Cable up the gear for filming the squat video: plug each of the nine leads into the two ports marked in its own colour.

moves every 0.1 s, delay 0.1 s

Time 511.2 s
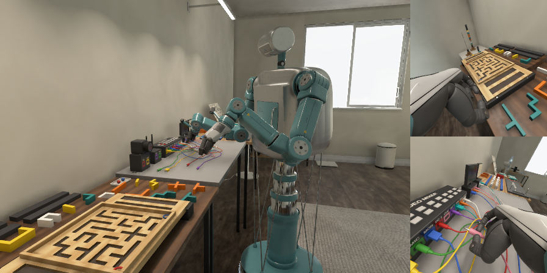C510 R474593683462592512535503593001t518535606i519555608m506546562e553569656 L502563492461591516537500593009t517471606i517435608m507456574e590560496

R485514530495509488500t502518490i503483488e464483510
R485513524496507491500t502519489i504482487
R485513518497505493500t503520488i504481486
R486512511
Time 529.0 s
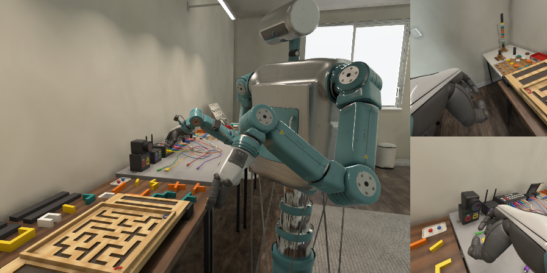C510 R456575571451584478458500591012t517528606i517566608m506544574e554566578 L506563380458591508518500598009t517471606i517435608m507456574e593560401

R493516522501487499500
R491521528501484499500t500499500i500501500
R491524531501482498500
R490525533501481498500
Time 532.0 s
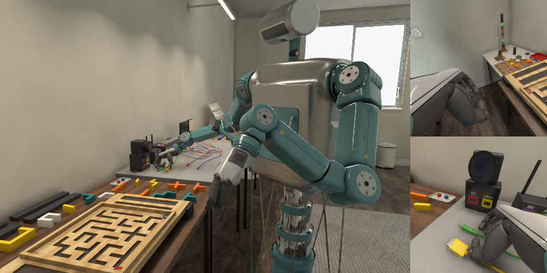C510 R443611597481583447406500535013t517527606i517567608m506544574e541547601 L506563380458591508518500598009t517471606i517435608m507456574e593560401

R496501490493508503500t500499500
R497501493495506503500
R498501496497504502500
hold
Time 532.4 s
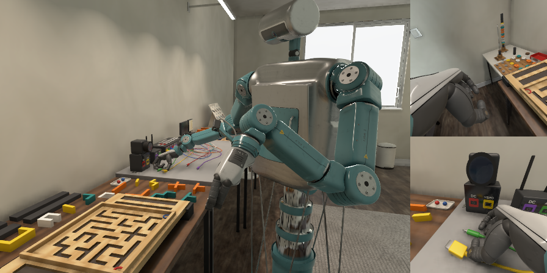C510 R442611594473578443410500543014t517526606i517567608m506544574e542549599 L506563380458591508518500598009t517471606i517435608m507456574e593560401

hold
hold
R500501499t501501501
hold
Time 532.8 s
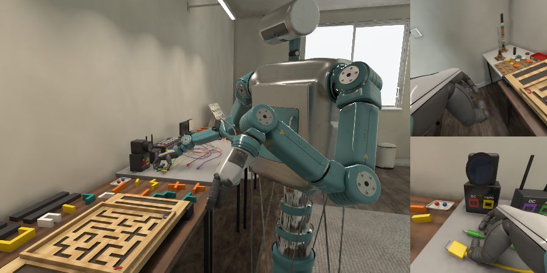C510 R442611594473578443410500543014t517526607i517567608m506544574e542549599 L506563380458591508518500598009t517471606i517435608m507456574e593560401

hold
Rt501501500
hold
Rt501501499
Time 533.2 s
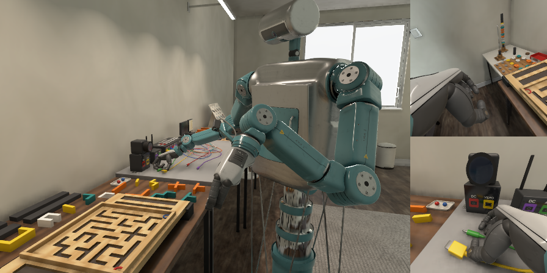C510 R442611594473578443410500543014t517527607i517567608m506544574e542549599 L506563380458591508518500598009t517471606i517435608m507456574e593560401

R500502498
R500502497t500501499
hold
R500501498500500500500
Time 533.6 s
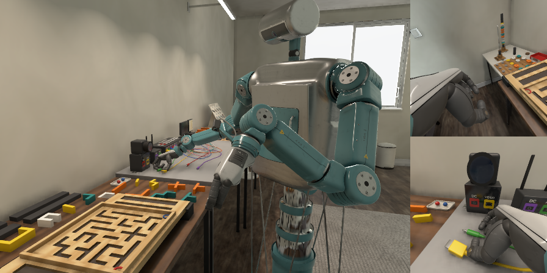C510 R442611594473578443410501543013t517527606i517567608m506544574e543549599 L506563380458591508518500598009t517471606i517435608m507456574e593560401

hold
hold
hold
Rt500504500i500496500
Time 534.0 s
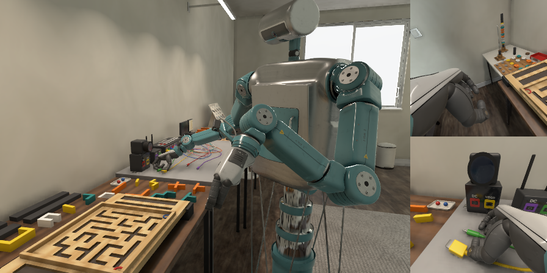C510 R442611593474578443410501543013t517528606i517567608m506544574e543549599 L506563380458591508518500598009t517471606i517435608m507456574e593560401

Rt500505500i500495500
hold
Ri501495500
Ri501495500
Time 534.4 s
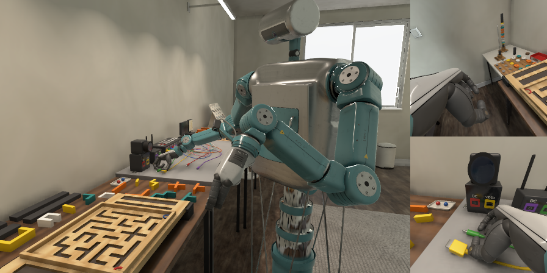C510 R442611593474578443410501543007t518531606i518562608m506544574e543549599 L506563380458591508518500598009t517471606i517435608m507456574e593560401

Rt500503500i501495500
Rt500503500i500495500
Rt500504500i500495500
Rt500500499i500499499
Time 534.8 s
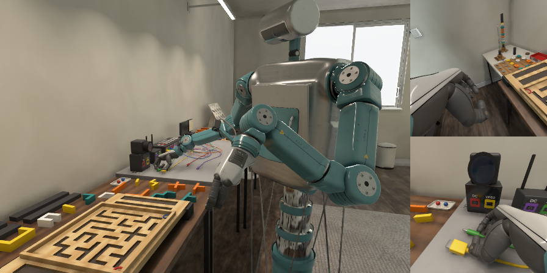C510 R442611593474578443410501543002t518533607i518556608m506544574e543549599 L506563380458591508518500598009t517471606i517435608m507456574e593560401

Rt501509495i502491494m500500498
Rt502518490i504484489m500500497
R500501500t502522487i504481486m500500497
Rm500500497
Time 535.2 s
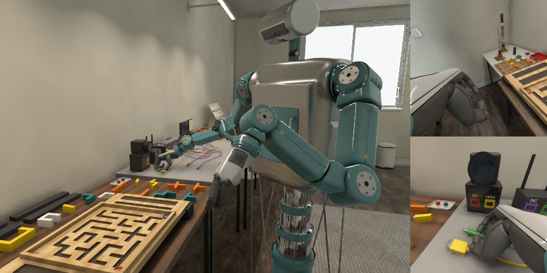C510 R442612593473578443410501543000t518534606i519555608m507544571e543549599 L506563380458591508518500598009t517471606i517435608m507456574e593560401

R500500500m500500497
R500497500t502521487i504480486m500500497
R499492500m500500497e501493507
R499488500t502522486i504479485m500500497e502490509
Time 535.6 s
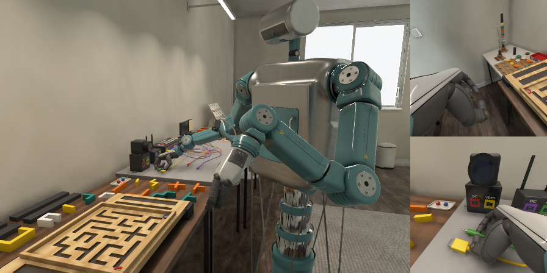C510 R442609593473578443410500543000t518535607i519555609m507544567e543548600 L506563380458591508518500598009t517471606i517435608m507456574e593560401

R500485500e503489510
R500484500i505479484m500500497
R500487500
R500492500
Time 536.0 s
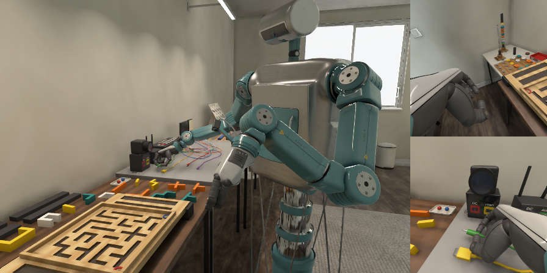C510 R442604593473578443410500543000t518535607i519555609m507544564e544543604 L506563380458591508518500598009t517471606i517435608m507456574e592560401

R500496500m500501498
hold
hold
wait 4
R500500501
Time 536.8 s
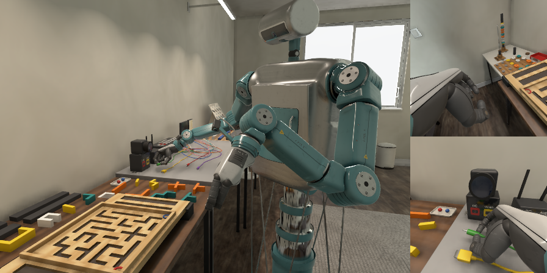C510 R442603593473578443410500543000t518535607i519555609m507545562e545543605 L506563380458591508518500598009t517471606i517435608m507456574e592560401

hold
R500500500
hold
R500499500
R501497502499502501500
R502494504498505501500
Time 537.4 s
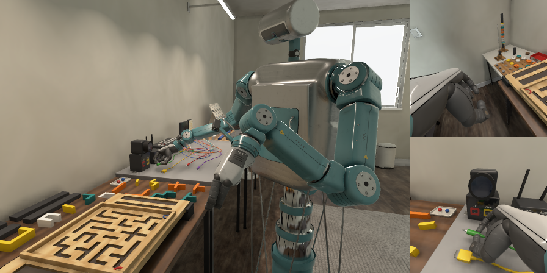C510 R442603594473577443410500543000t518535607i519555609m507545562e545543605 L506563380458591508518500598009t517471606i517435608m507456574e592560401

R503489507497509502500
R504485509495512503500
R505483510494515503500
R505483512494517504500
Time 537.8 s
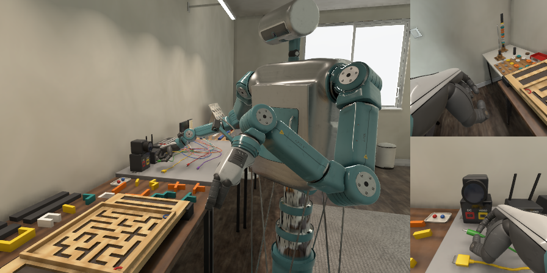C510 R443598597462573443417500556000t518535607i519555609m507545562e551542606 L506563380458591508518500598009t517471606i517435608m507456574e592560401

R505484513495517505500
R506486513495518505500
R506488513495518505500
R505490513496518505500
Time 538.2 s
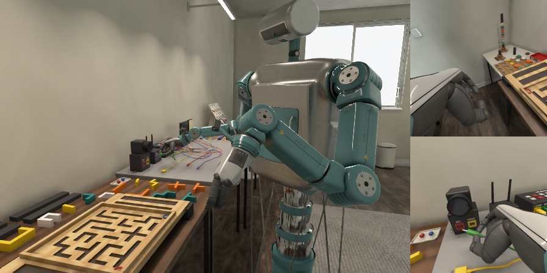C510 R445590603441565452437500577000t518535607i519555609m507545562e560553595 L506563380458591508518500598009t517471606i517435608m507456574e592560401

R505491514497518504500
R505493514498519503500
R506497514500519501500
R506500515501519500500
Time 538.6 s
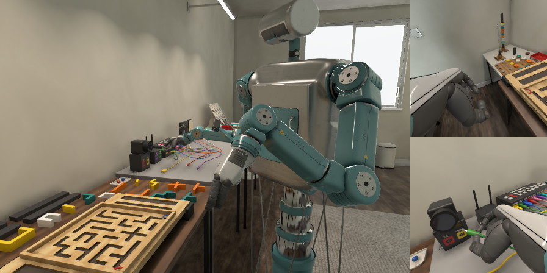C510 R446587609429561465457501590000t518535607i519555609m507545562e560565580 L506563380458591508518500598009t517471606i517435608m507456574e592560401

R506502515501519498500
R506503515501519497500
R506503515501519497500
R506503516501519497500
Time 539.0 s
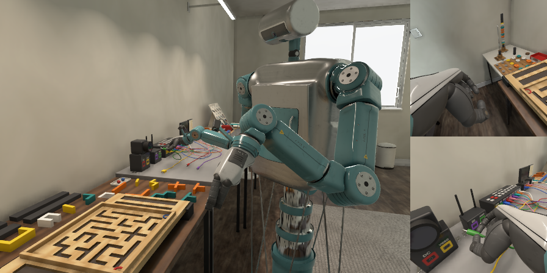C510 R449588616424563487483501599000t518535607i519555609m507545562e554571565 L506563380458591508518500598009t517471606i517435608m507456574e592560401

R506505517500518496500
R506507518500517494500e478502485
R508510521500516492500e478499493
R508513522499515490500
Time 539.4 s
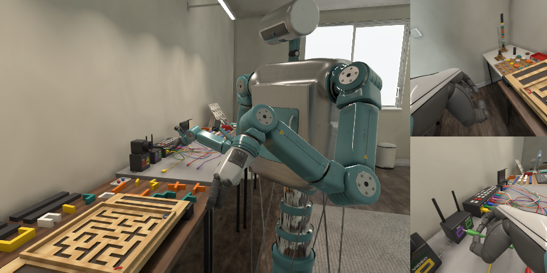C510 R453592626429570508512501599000t518535607i519555609m507545562e544572558 L506563380458591508518500598009t517471606i517435608m507456574e592560401

R506515522498513488500
R503516521498511489500
R499515517498508491500
R496514513499505494500
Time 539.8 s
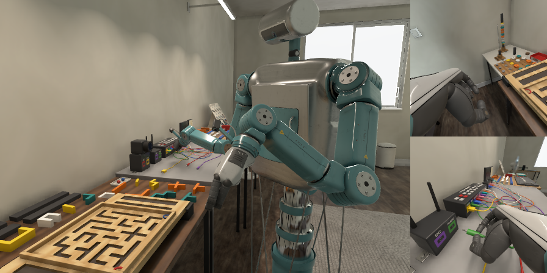C510 R455598634441579516527501596000t518535607i519555609m507545562e534570560 L506563380458591508518500598009t517471606i517435608m507456574e593560401

R492511508500503497500
R490509504
R492506502
R495503502
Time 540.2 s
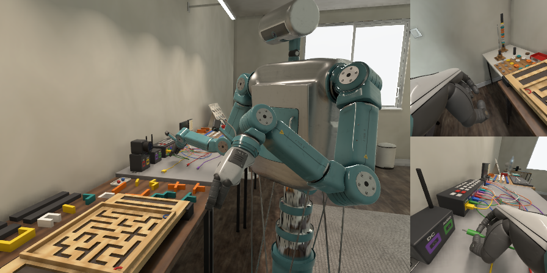C510 R452603637445582518530500595000t518535607i519555609m507545562e530568562 L506563380458591508518500598009t517471606i517435608m507456574e593560401

hold
hold
hold
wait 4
R498501500
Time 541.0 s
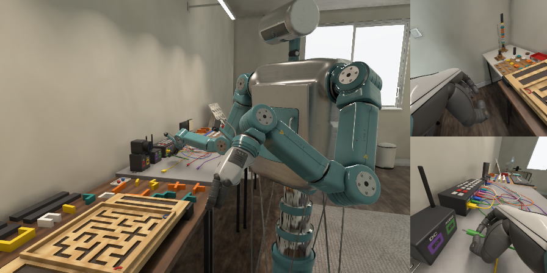C510 R451603637445581518530500595000t518535607i519555609m507545562e529568562 L506563380458591508518500598009t517471606i517435608m507456574e592560401

R495501501
R492500502
R491499503
R490500503499500499500
